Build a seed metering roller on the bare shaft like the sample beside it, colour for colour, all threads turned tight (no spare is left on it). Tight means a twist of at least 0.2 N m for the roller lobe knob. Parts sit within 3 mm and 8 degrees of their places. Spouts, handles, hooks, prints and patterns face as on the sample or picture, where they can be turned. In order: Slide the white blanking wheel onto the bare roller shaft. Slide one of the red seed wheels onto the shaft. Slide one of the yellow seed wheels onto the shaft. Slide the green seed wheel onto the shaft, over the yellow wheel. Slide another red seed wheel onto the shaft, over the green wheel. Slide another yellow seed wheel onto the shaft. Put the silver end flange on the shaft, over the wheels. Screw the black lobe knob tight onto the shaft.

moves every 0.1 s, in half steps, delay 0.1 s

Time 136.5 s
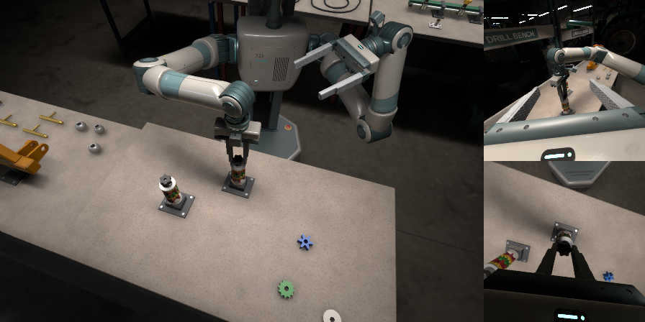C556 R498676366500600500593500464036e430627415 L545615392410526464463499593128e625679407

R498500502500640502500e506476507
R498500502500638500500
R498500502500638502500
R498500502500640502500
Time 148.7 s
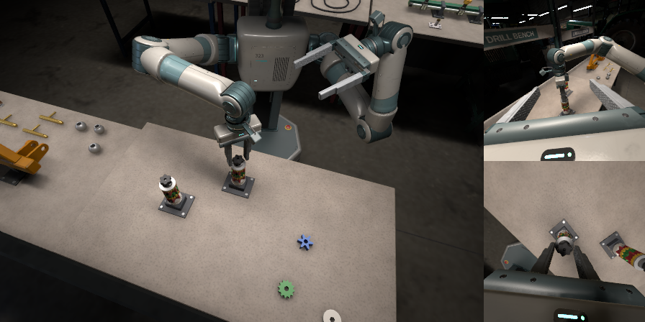C556 R497677366499600500425500434049e431616420 L545615392410526464463499593128e625678407

R500498502500360500500e497530486
R498500502500360500500
R500498502500360500500
R500498502500360500500
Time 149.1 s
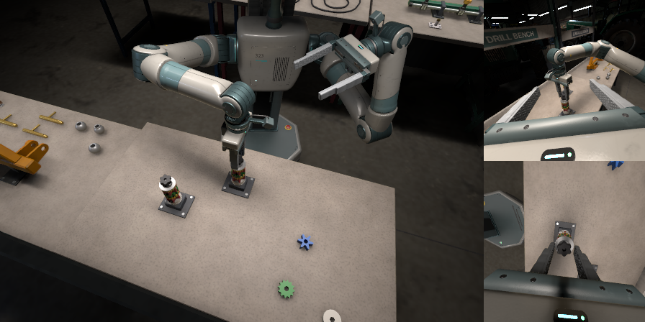C556 R497677366499600500487500401049e430621418 L545615392410526464463499593128e625678407

R500498502502360500500e501528487
R500498502502360500500
R500498502500362500500
R500500502500362500500
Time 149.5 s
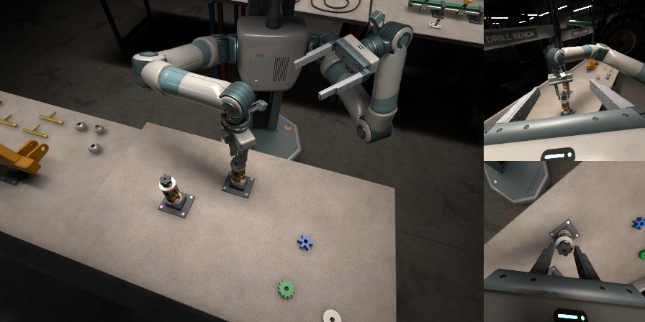C556 R497677366500600500563500423049e430625416 L545615392410526464463499593128e625678407

R500498502500360500500e504526489
R498498502500360500500
R500498502500360500500
R498498502500364500500e504520491
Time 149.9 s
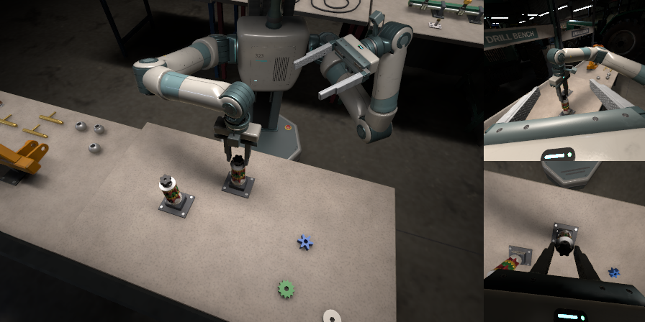C556 R497677366500600500600500503049e430630414 L545615392410526464463499593128e625678407

R500498502500380500500
R500498502500404500500
R500498502500440500500
hold
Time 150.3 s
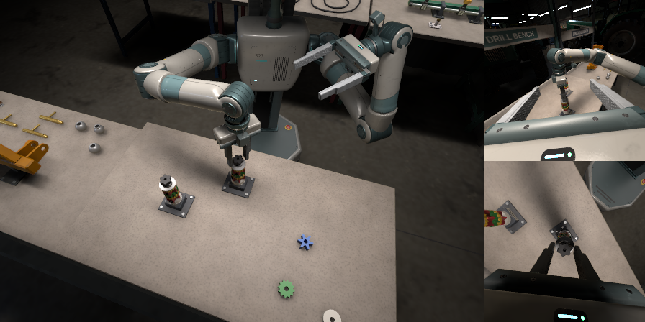C556 R497677366500600500582500557049e430632413 L545615392410526464463499593128e625678407

hold
R501498504500498500480
hold
R500500502
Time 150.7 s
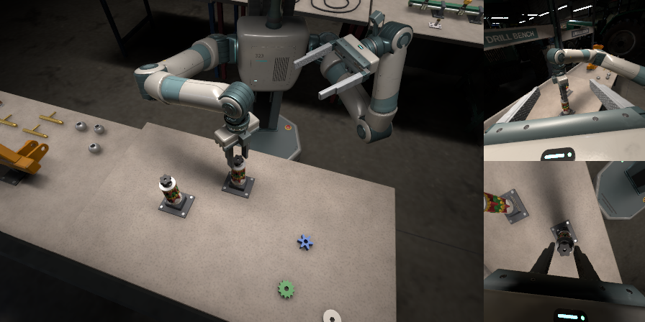C556 R497677366500600500578500563036e430632413 L545615392410526464463499593128e625678407

hold
hold
R500500502500500500492
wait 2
R500500502500524500500
R500500502500552500500
R500500502500590500500e501466512
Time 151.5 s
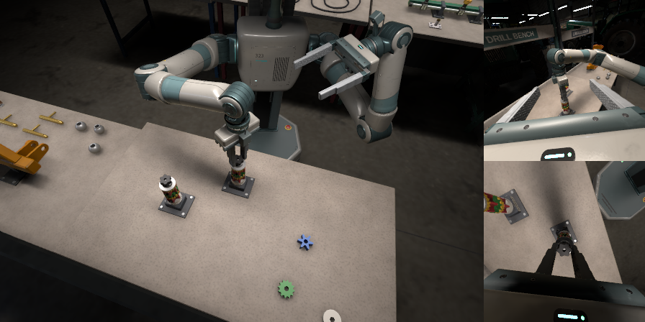C556 R497677366500600500582500557037e430632413 L545615392410526464463499593128e625678407

R498500502500620500500
R499500504500636500500e502456516
R498500502500642500500
R498498502500642500500
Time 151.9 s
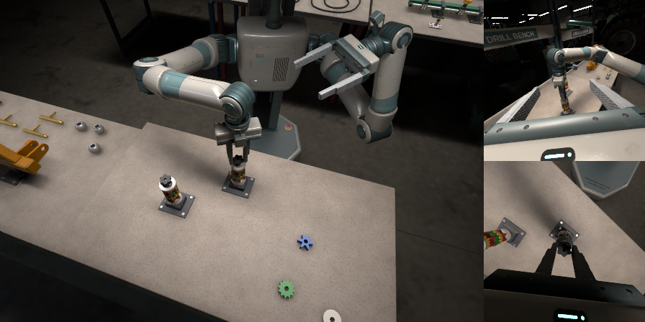C556 R497677366500600500600500492037e430625416 L545615392410526464463499593128e625678407

R498498500500644500500
R498498500500644500500e506472509
R498498500498644502500
R498498500498644502500
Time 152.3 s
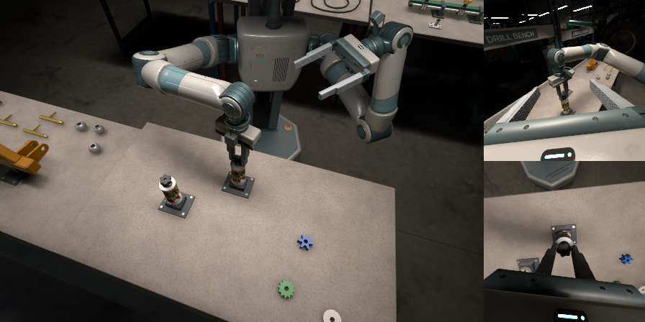C556 R498677366500600501573500431037e430621418 L545615392410526464463499593128e625678407

R498498502498644502500
R498498502500644500500e509472510
R498498502500640500500
R498498502500624500500
